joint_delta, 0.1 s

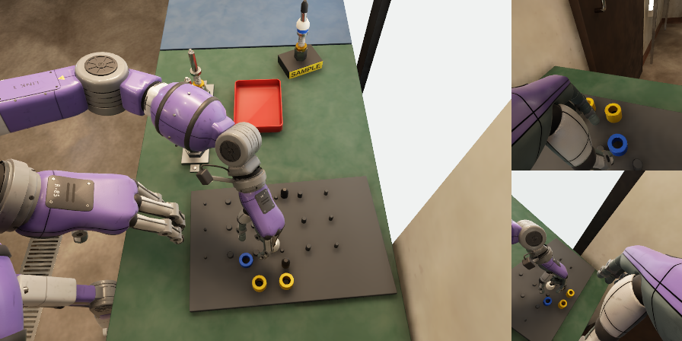R joints 134 30 -65 118 -97 110 -97, 417 -46 381, 0 0 -100, 100 0 0, 96, tips 15 -12 123, 21 106 124, 4 106 125, -13 107 122. L joints 100 27 -85 68 110 -53 -19, 569 10 68, -28 -19 -94, -57 82 0, 25, tips 15 -19 125, 16 -74 125, 6 -43 74, -10 -40 66. Torso joints 441. Base. Camera 558 -250 806, 6 51 -86, 98 -18 -4

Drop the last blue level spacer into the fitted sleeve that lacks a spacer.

L495504496516492511511501t500499500i500500500r500500499 B500500500
